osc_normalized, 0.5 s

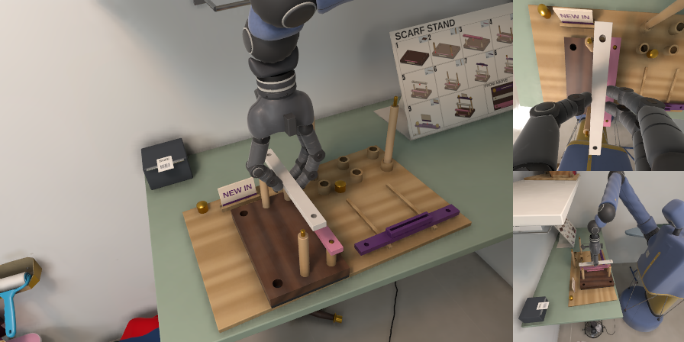R 587 104 184, -1 -2 -100, 16 -99 1, 19, tips 0 -21 176, 15 20 178, -15 20 178. Base. Camera 90 203 607, 78 -7 -62, -19 -97 -12

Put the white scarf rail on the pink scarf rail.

[-0.021, 0.125, -0.047, -0.034, -0.035, 0.002, 0.94, 0.000, 0.000, 0.000, 0.000, 0.000, 0.000, 0.000, 0.000, 0.000, 0.000, 0.000, 0.000]
